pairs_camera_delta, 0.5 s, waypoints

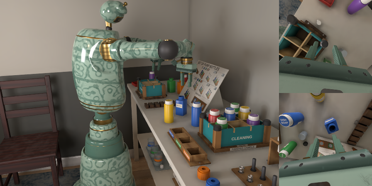R 267 -50 1384, 3 96 27, -64 -18 74, 40. L 134 -194 1979, -13 86 49, 82 -19 54, 44. Base. Camera 1325, -4 -96 -27

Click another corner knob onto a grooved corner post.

R: position x=+0 y=+0 z=+0 rotation rx=+0.0 ry=+0.0 rz=-0.1 | L: position x=-1 y=-17 z=-5 rotation rx=+0.1 ry=-0.2 rz=+0.2 | base forward=+0 left=+0 turn_left=+0.0
